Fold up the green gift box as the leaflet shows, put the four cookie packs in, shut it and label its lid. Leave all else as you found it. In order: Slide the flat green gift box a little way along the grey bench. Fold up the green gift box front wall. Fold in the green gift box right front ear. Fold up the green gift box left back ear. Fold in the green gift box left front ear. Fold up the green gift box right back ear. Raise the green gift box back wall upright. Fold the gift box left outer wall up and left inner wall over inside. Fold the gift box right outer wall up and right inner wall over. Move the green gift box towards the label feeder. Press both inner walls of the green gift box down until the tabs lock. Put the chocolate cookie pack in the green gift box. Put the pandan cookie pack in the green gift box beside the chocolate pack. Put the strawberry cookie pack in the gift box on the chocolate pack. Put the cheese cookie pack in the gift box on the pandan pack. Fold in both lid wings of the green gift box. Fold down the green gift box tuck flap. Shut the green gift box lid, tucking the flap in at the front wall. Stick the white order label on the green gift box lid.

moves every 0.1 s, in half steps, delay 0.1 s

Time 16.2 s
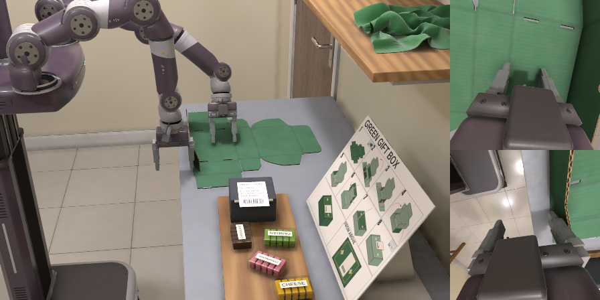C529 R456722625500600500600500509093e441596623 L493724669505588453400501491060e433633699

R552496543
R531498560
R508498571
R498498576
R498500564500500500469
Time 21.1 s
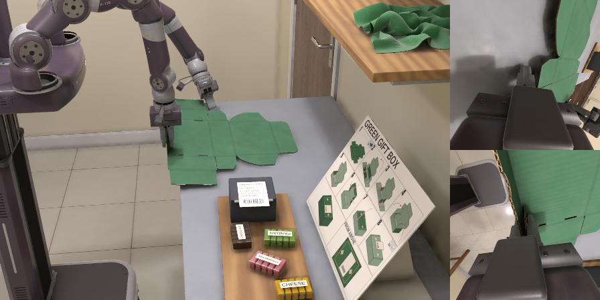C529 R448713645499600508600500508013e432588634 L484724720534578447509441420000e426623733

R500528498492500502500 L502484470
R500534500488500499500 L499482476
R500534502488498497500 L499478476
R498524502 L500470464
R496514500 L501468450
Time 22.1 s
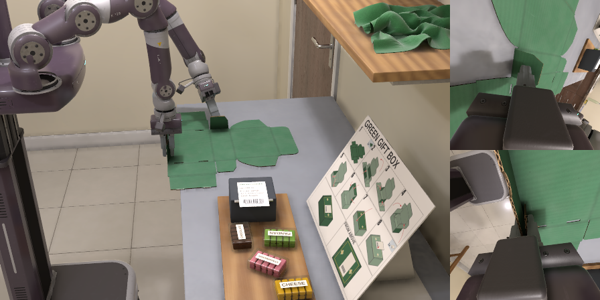C529 R448722645500600500600500509013e436595640 L487717695534578447509442419000e429615718

L500534472
L499518486
L492498498508508498500
L478474507531534492500
L461450516551558487500
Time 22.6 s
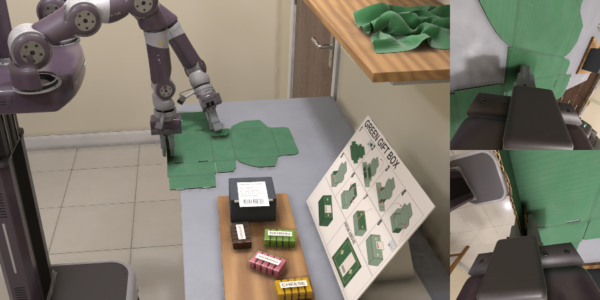C529 R448722645500600500600500509013e436595640 L486722689532580450503446416000e429616712

L448440525555572487500
L436446530553578489510
L426458536548580493508
L416466539546582497508
L411470541542584502500
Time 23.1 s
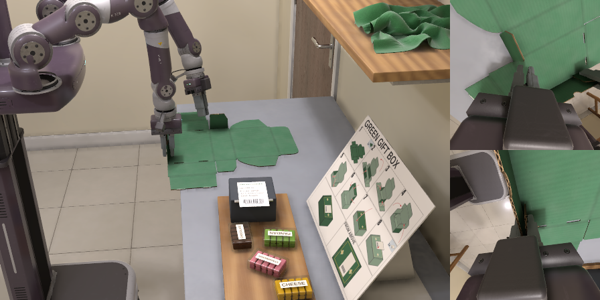C529 R448722645500600500600500509013e436595640 L471709697515596476439490421006e424592707

Re498502500 L408474539536580508505e489444489
L396484532526568507500
L386496523518554505504
L383500519516548505500
L389514516512542505500
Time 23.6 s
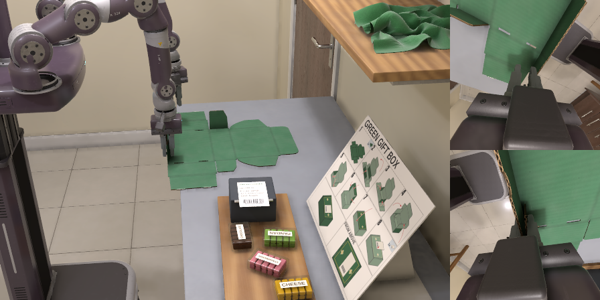C529 R448722645500600500600500509013e436595640 L447705704504600495405502468019e419582706

L419550509506526504500
Re498502500 L464570498504510504540e536560494
L525546477502502502540e541544478
Re502502500 L565514452502500500522e522524461
L559502423
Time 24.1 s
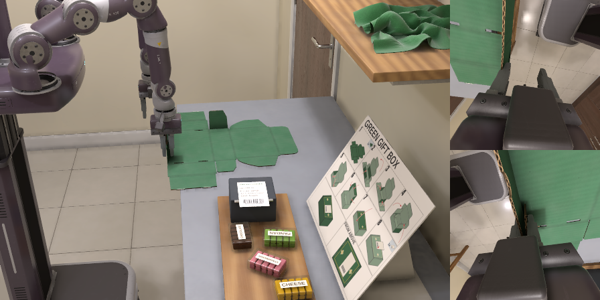C529 R448722645500600500600500509013e436595640 L436716702500600500401500488059e423590700

L535504410498500500476
L520506423490502499500
L517504445484502499460
L509500475488500497460
L500498492496500498510
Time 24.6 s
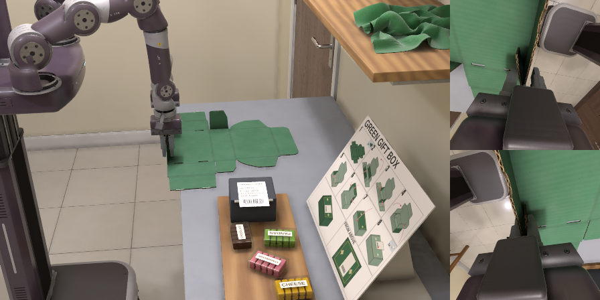C529 R448722644500600500600500509013e436595640 L444718684500600494401500489013e422594691

hold
hold
hold
hold
hold
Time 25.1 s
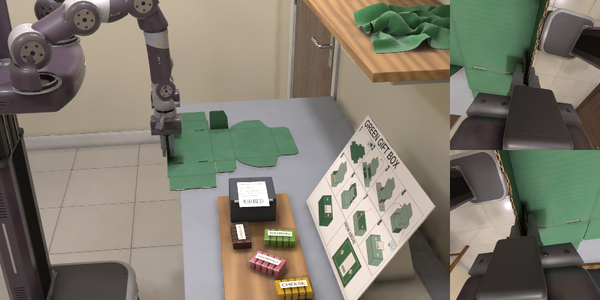C529 R448722644500600500600500509013e436595640 L444718684501600494401500489013e422594691

R498500502
hold
L498500492496500500500
L500506464488500499500
L504514438484500499500
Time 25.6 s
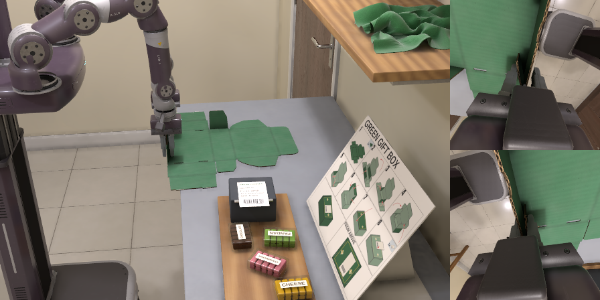C529 R448722645500600500600500509013e436595640 L445718683501600492401500489032e422594691

L504522430484500497500
L501524440488500497484
L500514466492500500500
hold
hold
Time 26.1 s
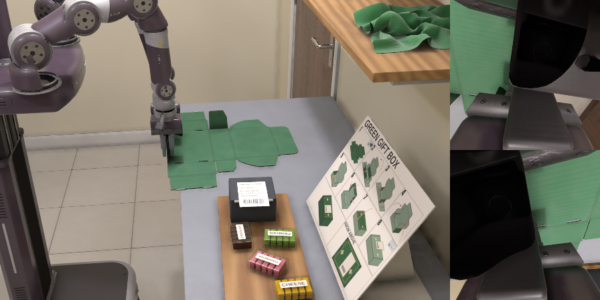C529 R447722645500600500600500509013e436595640 L446723669502598482401500489016e419601686

L498498502500500500484
L496498500
hold
hold
hold
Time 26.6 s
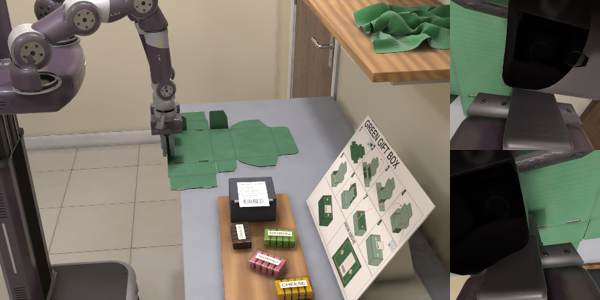C529 R448722645500600500600500509013e436595640 L445723669502598481401500489007e418602686

hold
R494492496500500500510
R492484494500500500531
R494480494 L496500500500500500500
R494480492500498500522
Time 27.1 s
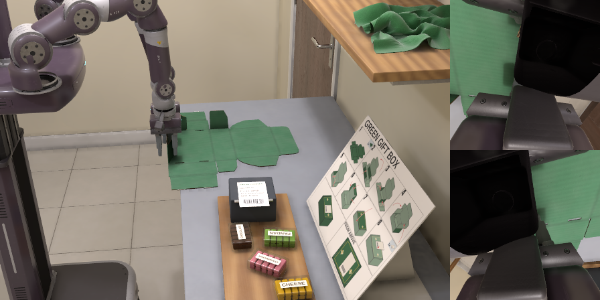C529 R447720644500600500600500509044e435593639 L446723669502598481401500489007e418602686

R496480492
R495474490
R497442478
R506414468500504500474 L498496500
R528434472508522498500 L498486500496500500500
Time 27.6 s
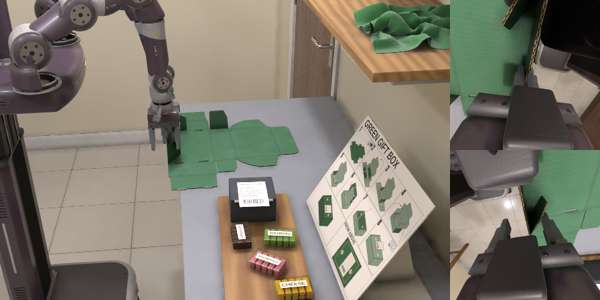C529 R446712641500600500600500510066e433585636 L445723669502598481401500489007e418601686

R549470479518542497500 L498474500494500500500
R563486482522552497475 L498470502492500500500
R577488478528564498500 L498464502490500499500
R592486473534576500493 L498456502490500499500
R590490475538580504500 L498468500492500500500
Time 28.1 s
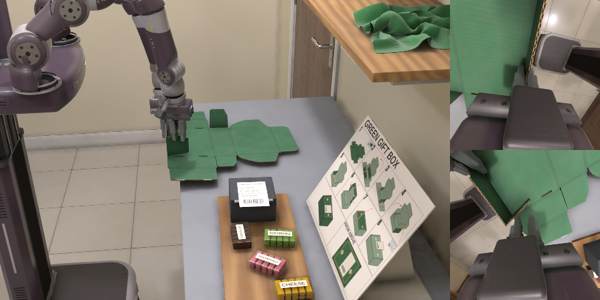C529 R463702633506598518593501463007e434580617 L445715669503597475401500489007e414595690

R579500477541582510500 L498486500
R571510480543580517500
R567514482545578521493
R565514484547576527500
R563516482548570531500
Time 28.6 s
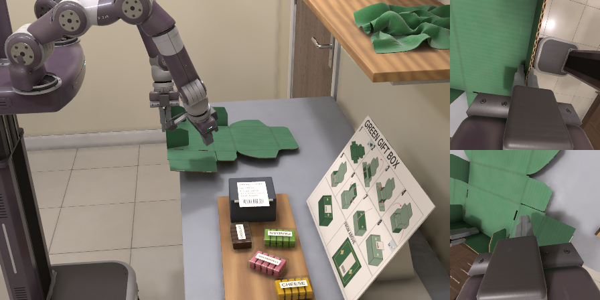C529 R483703628516588544548532418000e440591605 L445712669503596473401500489007e413594691

R544532460535548524500
R524554437517524513500
R509574452
R499588486
R493564524500502500500
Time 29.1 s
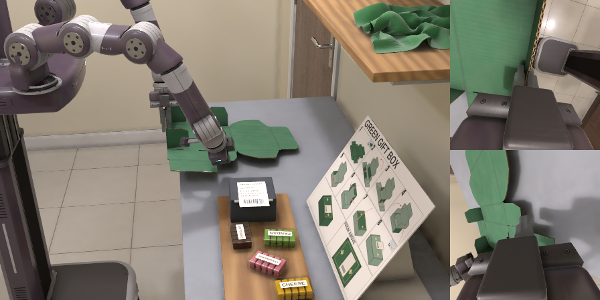C529 R494715617521578559508559420000e443613592 L445712669503596473401500489007e413594691

R491524552 L498502504
R491492556 L498526502506500502500
R489472545 L496558500516500503500
R492466542 L498552498514500501500
R493466548 L498528498
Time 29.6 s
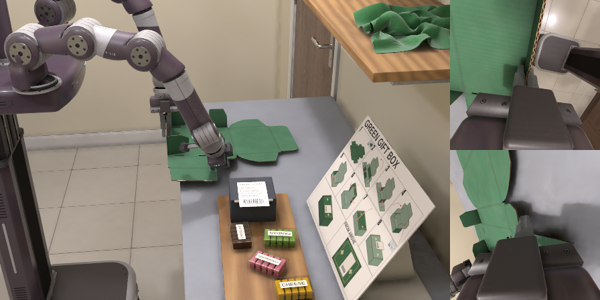C529 R493721627522578559507559419000e444616598 L445719669502598479401499488007e417599688

R491474558 L498510500
R488486565
R490504566
R492520562
R493530548
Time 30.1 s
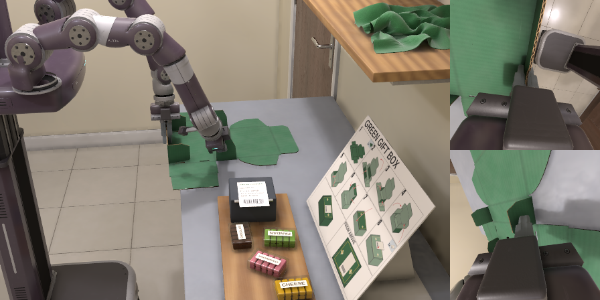C529 R491717642521578559507559419000e444610609 L445723669502598481401500488007e418602687

R494532536
R495524522
hold
R498500502
R498500502
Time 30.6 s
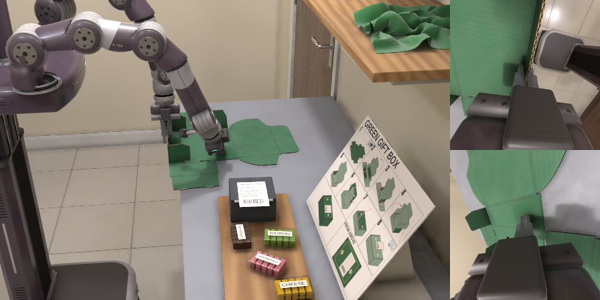C529 R490723650521578559507559419000e444616614 L446723669502598481401500488007e418602687

hold
hold
R498478498477470485510
R500458492455442473517
R503448490449430473500
R503452488449426477522
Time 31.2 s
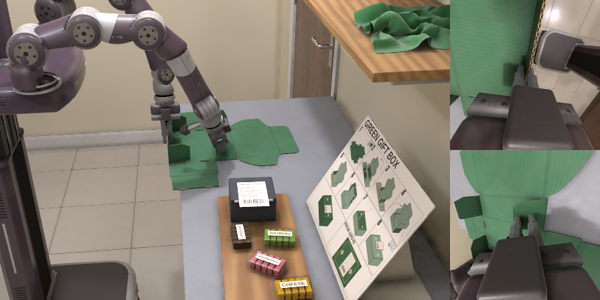C529 R491718649516587547537539416017e444610617 L446723669502598481401500488007e418602687

R505464484453420479500
R507480480457418483523
R507486478461416488500
R505488478462414492522
R505488480464414498500
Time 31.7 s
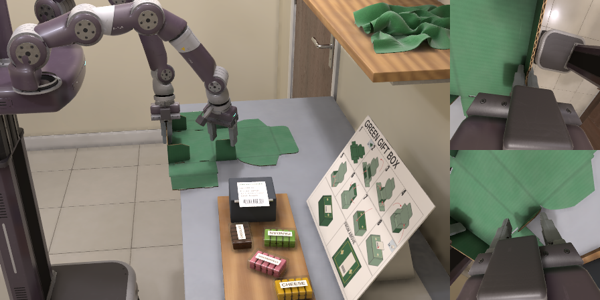C529 R493711645506598519592502461076e443602624 L446723669502598481401500489007e418602687

R505494478468418502504
R503530478478442503500
R497566482488472503500
R479550485
R461514488498498498500
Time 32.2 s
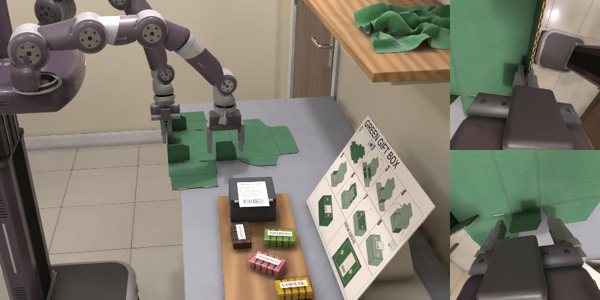C529 R492719639499600500599501512088e443613628 L446723669502598481401500489007e418602687

R457486489
R457476489
R459472490
R456470491 L506498498500496498500
R454472495 L506496498
